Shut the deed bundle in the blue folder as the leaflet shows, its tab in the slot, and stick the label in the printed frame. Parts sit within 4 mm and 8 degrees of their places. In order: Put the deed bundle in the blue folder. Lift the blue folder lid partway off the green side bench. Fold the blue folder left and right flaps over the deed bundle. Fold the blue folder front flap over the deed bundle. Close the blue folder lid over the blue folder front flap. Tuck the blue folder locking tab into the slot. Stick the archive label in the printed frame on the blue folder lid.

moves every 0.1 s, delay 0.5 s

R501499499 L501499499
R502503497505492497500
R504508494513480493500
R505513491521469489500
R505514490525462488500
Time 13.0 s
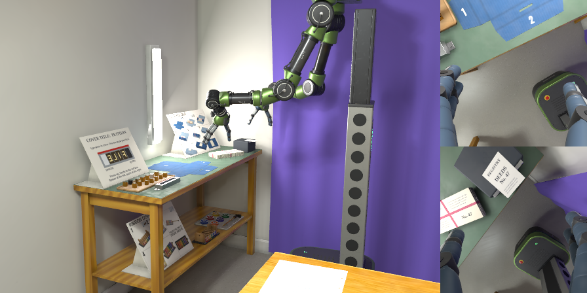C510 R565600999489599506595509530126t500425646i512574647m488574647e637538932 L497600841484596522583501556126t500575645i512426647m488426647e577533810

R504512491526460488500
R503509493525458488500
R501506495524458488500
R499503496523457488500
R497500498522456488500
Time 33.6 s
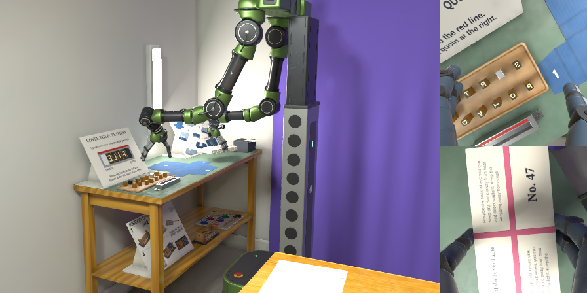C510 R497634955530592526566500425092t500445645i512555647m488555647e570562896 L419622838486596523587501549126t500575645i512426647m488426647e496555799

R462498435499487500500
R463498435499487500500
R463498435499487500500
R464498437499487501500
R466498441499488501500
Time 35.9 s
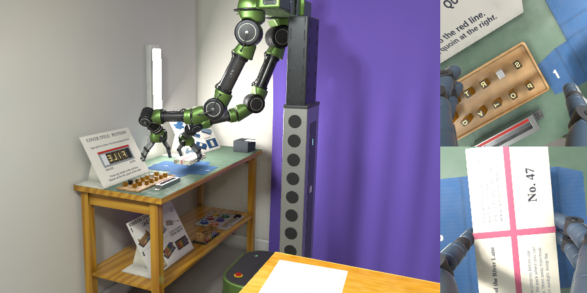C510 R459635893515592536592500460092t500445645i512555647m488555647e547557884 L419623838486596523587501549126t500575645i512426647m488426647e495555799

hold
hold
hold
hold
R498503498
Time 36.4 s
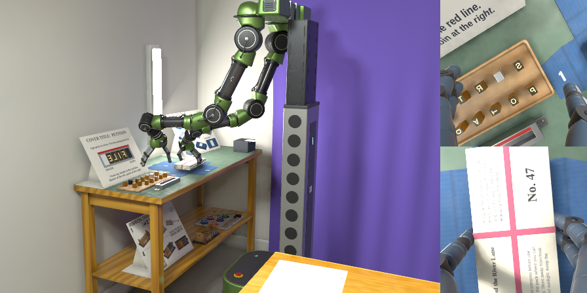C510 R459641893515592536592500460092t500445645i512555647m488555647e547564885 L419629838486596523587501549126t500575645i512426647m488426647e496562799

R496507495
R496509495
R497508496
hold
hold
R501499500
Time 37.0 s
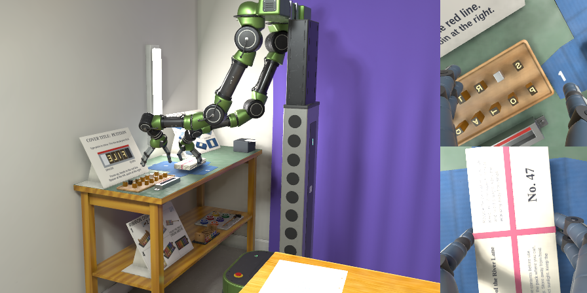C510 R458642893515592536592500460092t500445645i512555647m488555647e546564884 L419629838486596523587501549126t500575645i512426647m488426647e496562799

hold
hold
R501500500t500519500i500484500m500485500
Rt500501500i500500501m500500501
Rt500499500i500501500m500501500
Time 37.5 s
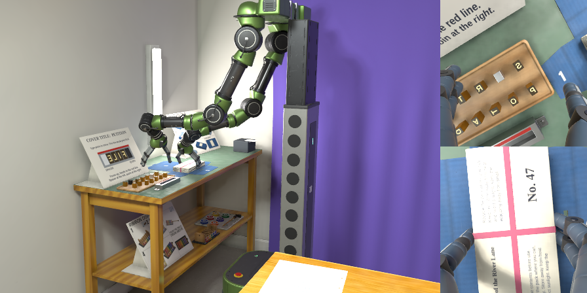C510 R457645892515592536592500460092t500445645i512555647m488555647e544563883 L419629838486596523587501549126t500575645i512426647m488426647e496562799

Rt500497500i500502500m500502500
Rt500497500i500503500m500503500
Rt500492500i500508500m500508500
Rt500490500i500509500m500512500
R501499501t500492500i500506500m500512499
Rm500504500
Rt500500501m500498500
Rt500501500
R501498500m500497500
hold
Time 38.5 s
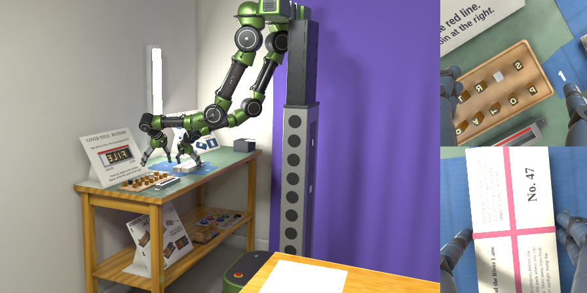C510 R457645891516592536592500460114t500434645i512565647m488567647e543563883 L419629838486596523587501549126t500575645i512426647m488426647e496562799

R501497500
R501492500
R501483500
R502474501
R502470501
R502475501
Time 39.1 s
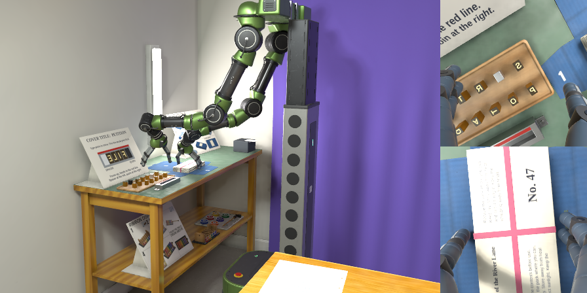C510 R457645892515592536592500460116t500433645i512566647m488566647e544563883 L419629838486596523587501549126t500575645i512426647m488426647e496562799

R501484500
hold
hold
hold
R495497510495512503500t500505501i500496500m500496500 L502497506499503503500t500496500i500504500m500504500
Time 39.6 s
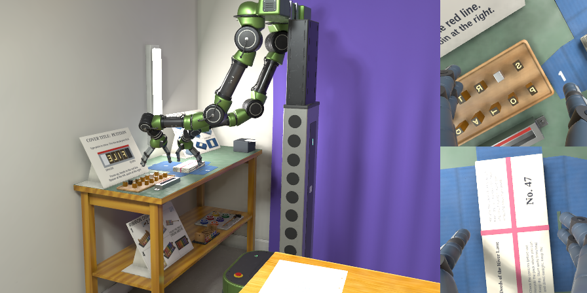C510 R457635892515592536592500460116t500433645i512566647m488566647e547564884 L419629838486596523587501549126t500575645i512426647m488426647e496562799

R489494519489525505500t500513501i500488500m500488500 L502495512499506506500t500488500i500512500m500512500
R482492528484537508500t500513500 L502492522498511511500t500488500i500512500m500512500
R480491531482543509500t500511500i500489500m500489500 L502490530497515514500t500489500i500511500m500511500
R479492532482546511500t500502500i500498500m500498500 L502488538496519517500t500489500i500511500m500511500
R479492532482546512500t500514500i500488500m500488500 L502486543496522519500t500489500i500511500m500511500
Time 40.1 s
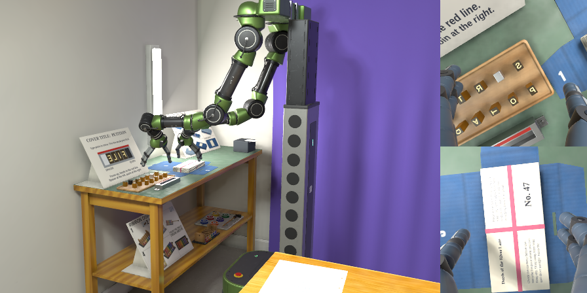C510 R457634892515592536592500460115t500433645i512566647m488566647e547564884 L419629838486596523587501549126t500575645i512426647m488426647e496562799

R480494531483546512500t500504500i500496500m500495500 L501486545496523520500t500489500i500510500m500510500
R479494531483546513500i500496500 L499488546496524520500t500492500
R479496530483546513500 L496491546496524520500t500499500i500502500m500502500
R479496530483546514500m500501500 L493494547496525520500t500493500i500506500m500506500
R479497530483546515500 L489498546495525519500t500482498i500515499m500515499
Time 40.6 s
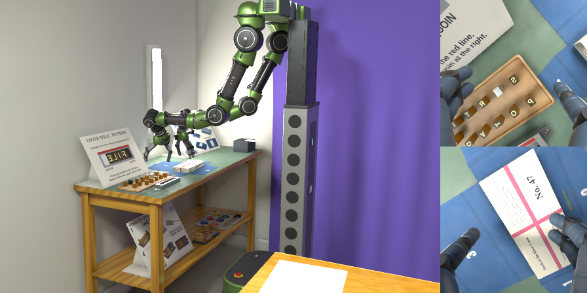C510 R449631902515599504556495418089t500447646i512553647m488553647e536559891 L419625849473593523593519530097t500558646i512444647m488444647e500563803

R479498530484546515500t500499500 L485502544495525518500t500495500i500504500m500504500
R479498529484546515500 L480506540495525518500t500506500i500496500m500496500
R479497528484546515500 L475510535495525518500
R481497527483545515500 L470513526497524520500
R481497527483545516500 L467513517500522521500
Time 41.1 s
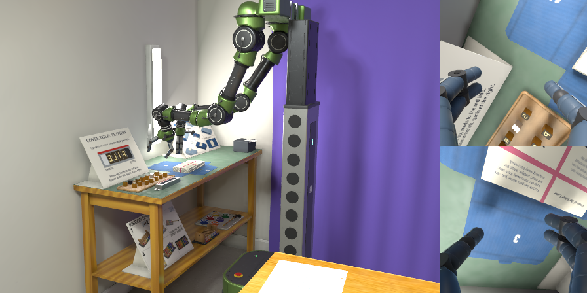C510 R439630915488597477495476403079t500452646i512548647m488547647e530556900 L417622869456584531588547495076t500547646i512453647m488453647e501562810

R483497526483545516500 L471514507502518520500
R485497524482545516500 L478514500504512517500
R486496523481545516500 L487517496503506511500
R488498521481542515500 L494519495
R492509516486531511500 L499517497
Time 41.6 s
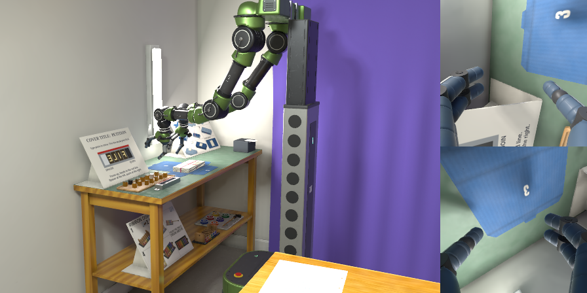C510 R429629927450583476446448434080t500451646i512548647m488548647e530555906 L406625885448574543564567463079t500549646i512453647m488453647e494557819

R496520510491518507500 L501513498
R499524505496508503500 L501509499
R501520502 L501508499
R502515500 L501508499
R502512499 L501507499
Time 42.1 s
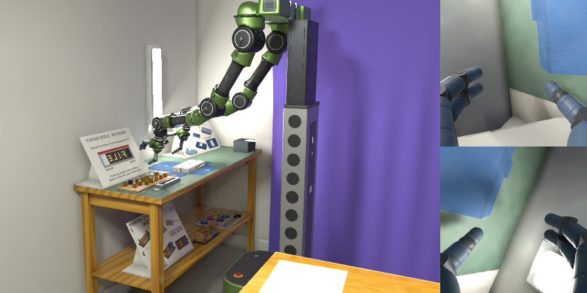C510 R422628938424564498436424492080t500451646i512548647m488548647e532556909 L398632886443562554545579458079t500549646i512452647m488452647e491555819

R502508499 L501505499
hold
hold
hold
hold
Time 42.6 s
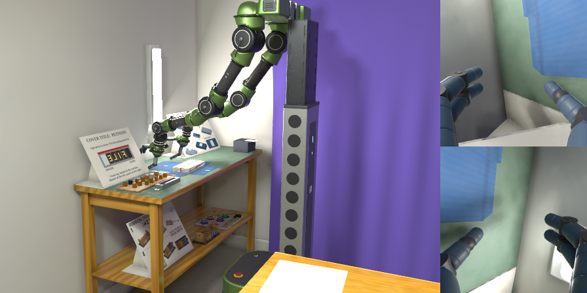C510 R421636940421561504439421504080t500451646i512548647m488548647e529553911 L398637885442562554545579458079t500549646i512452647m488452647e490554820

hold
R499499497t500497500 L502499502
R497499494 L503499505
R496499492t500497499 L504499508
R496499492t500496499 L504499508t500502500
R498499494 Lt500502499
hold
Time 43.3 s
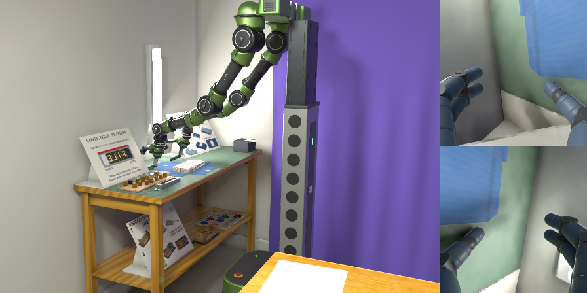C510 R421638940421562504439421504078t500453646i512548647m488548647e528553911 L398638885442562554545579458079t500548646i512452647m488452647e489554820

R500497494 L504497503
R501494494 L504493502
R502489495t500500501 L505488502
R502484495499500501500 L504483502t500497501
R503479495t500503501 L505479501
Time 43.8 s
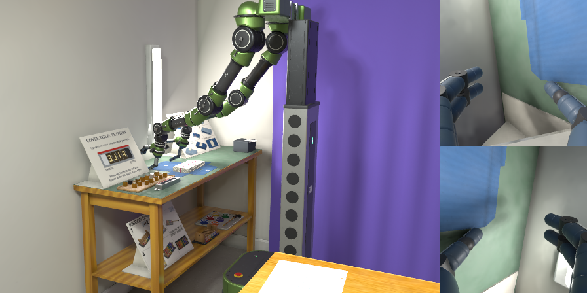C510 R420638938421562504438421503081t500450645i512548647m488548647e527552910 L399638887442562553544579457080t500550645i512452647m488452647e489553821

R504478495t500504501 L506477501t500494501
R503483495t500505501 L505482501t500494501
Rt500505500 Lt500494501
Rt500505500 Lt500493501
Rt500505500
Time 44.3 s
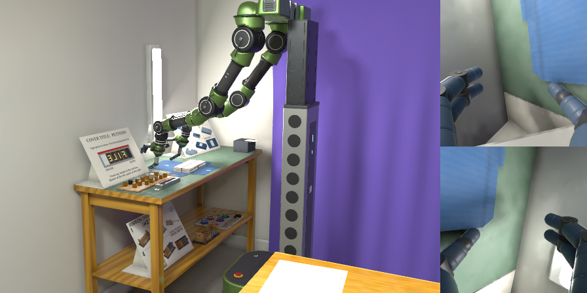C510 R420633938422562504438422502083t500447645i512548647m488548647e530555909 L400633887442562553544578456084t500553645i512452647m488452647e492556820

Rt500505500 Lt500493501
R499498496t500505500 Lt500493500
Rt500505500 Lt500493500
Rt500505500
R502491495 L504490502t500494500
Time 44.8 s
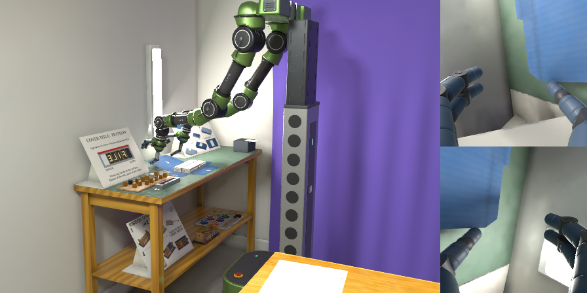C510 R421629937422562504438422501082t500449645i512548647m488548647e533556908 L400629887442562553544578456082t500551646i512452647m488452647e494557818

R505481494 L507480500
R512470491498501503500t500505501 L514469497504499501500
R520463489498502506500 L521462494506498503500
R528462486498503510500 L529461490508497506500
R534463484499504514500 L535461487510497509500
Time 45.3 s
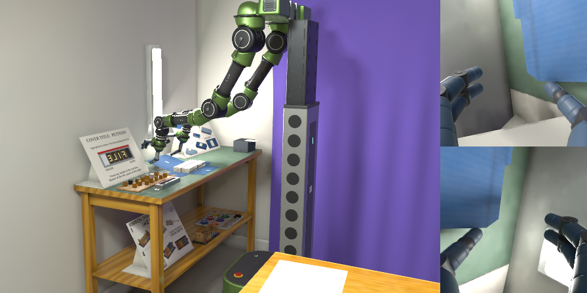C510 R421629937422562505438422501080t500450645i512548647m488548647e533557908 L400629887442562553544578456079t500549646i512452647m488452647e494557818

R537467483499504515500 L539466485511496510500
R538472482499503515500t500502500 L540471485512496510500t500496500
R536477483499503513500t500501500 L537477487511496509500
R532483484499503512500 L533482489510497508500t500497500
R524488487499502509500t500500499 L525488492507498506500
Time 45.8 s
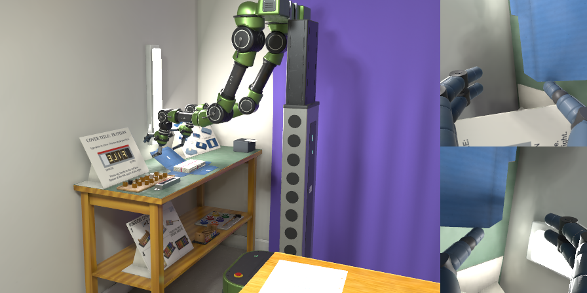C510 R428617935418557506443418503078t500453646i512548647m488548647e548564903 L407617883438557554542582461079t500548646i512452647m488452647e508565809

R515494491499501507500t500499500 L516493495505499504500t500499500
R500500500499500501500t500498500 L500500500501500500500t500503500
R483507506499499496500t500498500 L484506507498501496500
R468513512499498491500 L470513514495503492500t500503500
R461519514498497487500t500499500 L462520518492503490500
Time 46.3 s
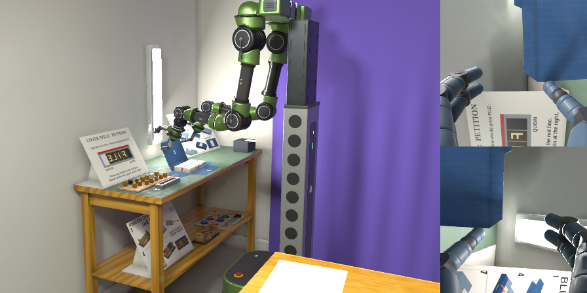C510 R443606929410541511459409504077t500454646i512548647m488548647e570569895 L422606877429541557531591473077t500546646i512452647m488452647e526569797

R461523514498496486500 L462524518491504489500
R464525512499496486500 L466525516491504490500
R472524510499496488500 L473524512492503491500
R479521509500497490500 L479521508493503493500
R493516511500498493500 L487516497495502495500
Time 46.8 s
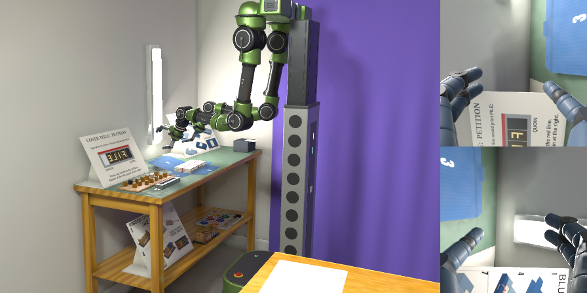C510 R439608930411544510456410504079t500452646i512548647m488548647e560568898 L418608879431544557534590472079t500548646i512452647m488452647e518568803

R507510514 L495510485
R528508512 L511508471
R546509507 L528509462
R561512501 L542512456
R568514499 L548514452
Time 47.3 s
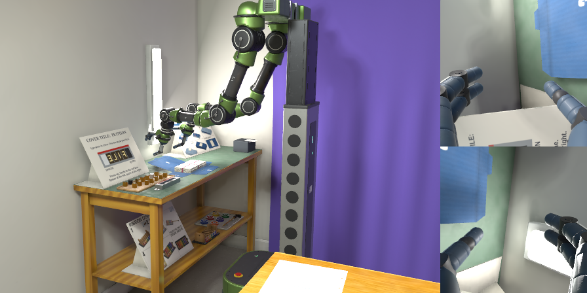C510 R425619935420559504441419503079t500451646i512548647m488548647e541561905 L405619885441559554543581460079t500549646i512452647m488452647e501561813

R571515498 L550515451500500500500
R571516499 L551516450
R570516499 L550516451
R569516499 L550516452
R560514498 L543514458
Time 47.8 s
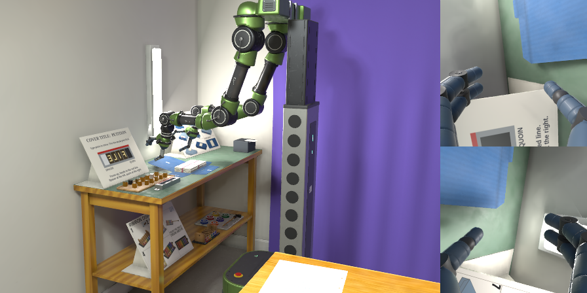C510 R441624939421561504439421503079t500451646i512548647m488548647e556566902 L413624872442561554544579458079t500549646i512452647m488452647e514567803

R548512498 L535512467
R531511498500500499500 L522511479
R517512499 L512512489
R506513499 L505513496
R502514499 L503513499
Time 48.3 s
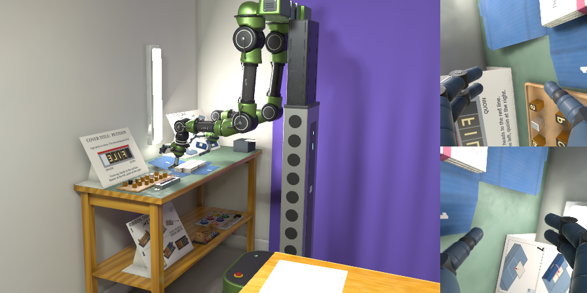C510 R471631938421561503439421503079t500451646i512548647m488548647e579570892 L434631851442561554545579458079t500549646i512452647m488452647e537570789

R500510499 L502510500
hold
hold
hold
Rt500498500
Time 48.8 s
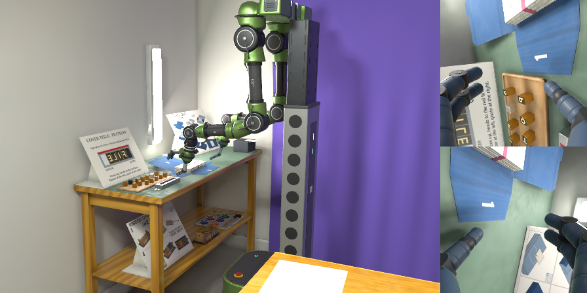C510 R481636938421562503438421503079t500451646i512548647m488548647e584570889 L441636844442561554544579458079t500549646i512452647m488452647e543569787

hold
R500500498t500497500 L502500501t500501500
R499499496 L504500504500499500500
R498499494500499501500 L506500506
R498499493t500496500 L507500507
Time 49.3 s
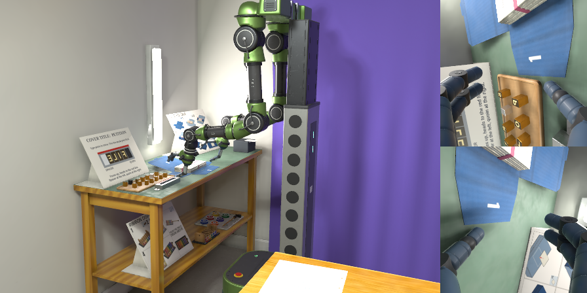C510 R481638938421562503438421503078t500453646i512548647m488548647e583570889 L442638844442561554544579458079t500548646i512452647m488452647e543569787

R498499494 L506500505
Rt500497499 Lt500502500
R500498495 L504498503501500499500
R500495495 L503494503
R500491495 L503490504
R499486494t500503501 L503486505t500499500
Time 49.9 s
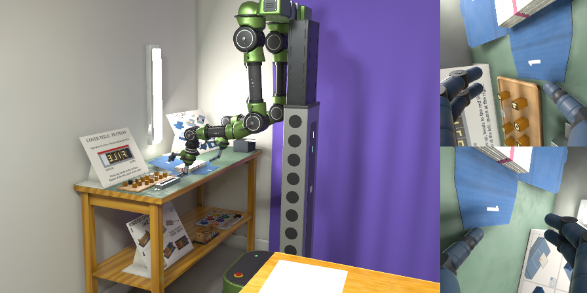C510 R480638937421561503439421502080t500451646i512548647m488548647e584570889 L443638845441561553545579458079t500549645i512452647m488452647e543569786

R498482492498500501500t500505501 L503482508t500496500
R496480488t500506501 L505479511
R494480483t500507501 L506479516503500499500t500495501
R492482480497500501500t500506501 L508481520t500495501
R493486485t500504501 L505486516t500498500
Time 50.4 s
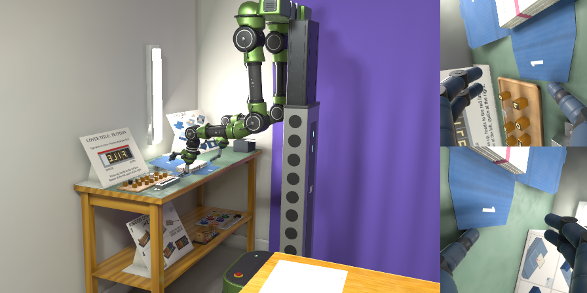C510 R480636936421562504438421501085t500446644i512548647m488548647e584570888 L444636846442562552544578456084t500553645i512452647m488452647e544569786

Lt500501500
Rt500502500 Lt500501500
Rt500501500
hold
Rt500499500 L501499499
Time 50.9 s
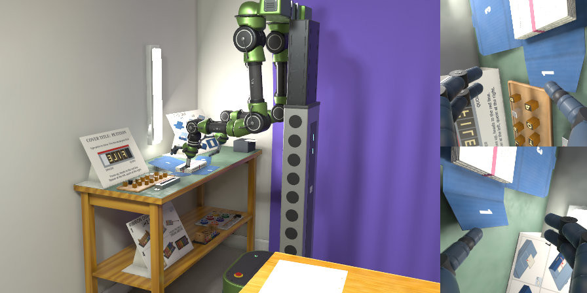C510 R478628931422562503438422501079t500451646i512548647m488548647e586570888 L446628851442562553545579457079t500548646i512452647m488452647e544569785

hold
R500499499t500498500
R500499498 L501498499
Rt500498500
Rt500498500
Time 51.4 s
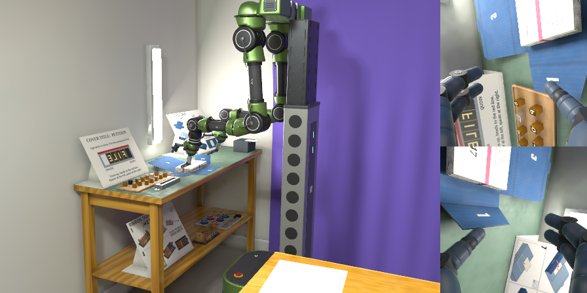C510 R477627929421562502438421502077t500454646i512548647m488548647e586570888 L446627852442562554545579458079t500549646i512452647m488452647e544569785

Rt500498499
Rt500497499
hold
L500500497
L498501490
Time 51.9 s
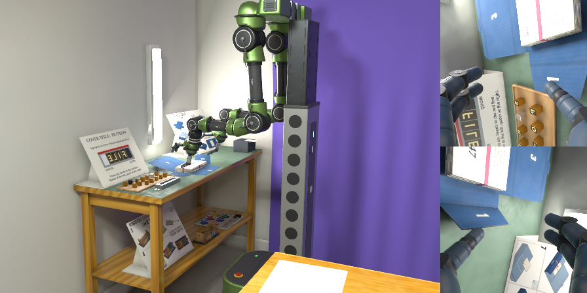C510 R477626929421561502439421502078t500452646i512548647m488548647e586570888 L446626852442562554545579458079t500549646i512452647m488452647e544569785

L494504482500499500500
L492508475500498500500
L491512475
L494518481
Rt500499501 L497522490
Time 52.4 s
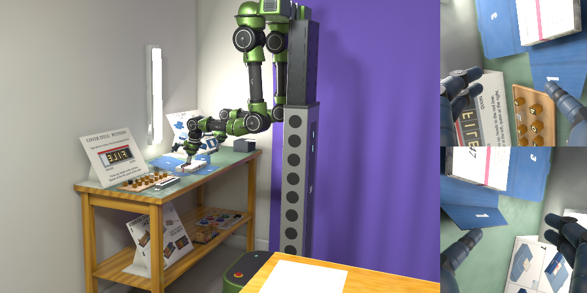C510 R477626929421561502439421502080t500451645i512548647m488548647e586570888 L446627851442562554545579458079t500549646i512452647m488452647e544569785

L500521497
L501515500
L501508500
hold
hold
